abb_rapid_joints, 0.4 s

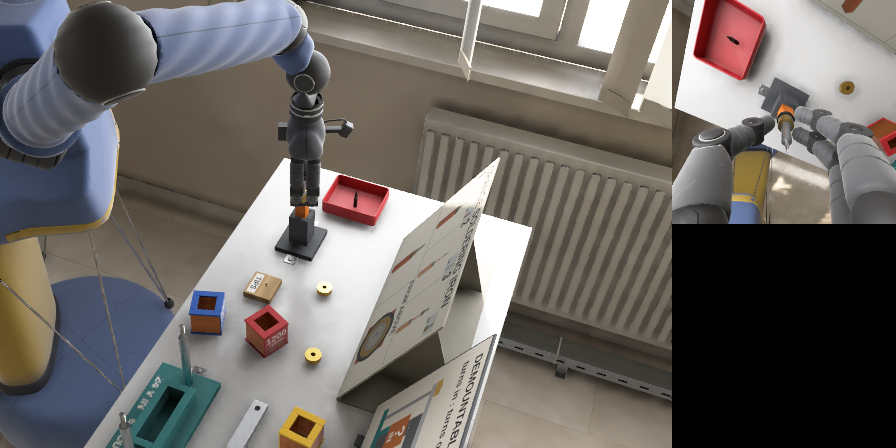R joints -25 137 36 131 -62 31 -101, 559 -302 139, -1 -1 -100, -9 -100 1, 24, tips 0 -24 176, 15 23 178, -15 22 178. Torso joints 492. Camera 409 -1487 1182, 13 71 -69, 99 -13 5
MoveAbsJ [-24.5,137.0,36.1,130.9,-61.7,31.5,-101.2], vmax, fine, tool0;
g_MoveTo 23.5;
Set_thumb [0.0,-23.6,176.3];
Set_index [15.2,22.5,177.8];
Set_middle [-15.2,22.4,178.0];
Set_torso [491.9];

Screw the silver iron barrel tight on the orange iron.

MoveAbsJ [-23.2,138.0,34.2,131.3,-59.9,31.8,-146.1], vmax, fine, tool0;
g_MoveTo 24.1;
Set_thumb [0.0,-23.7,176.3];
Set_index [15.2,23.3,178.4];
Set_middle [-15.2,23.2,178.3];
